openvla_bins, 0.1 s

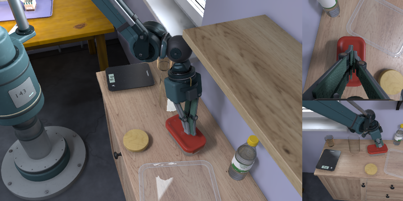R 135 100 984, 16 86 49, -86 37 -36, 0. Camera 896, 2 -68 -73

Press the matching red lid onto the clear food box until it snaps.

128 131 131 128 128 128 0
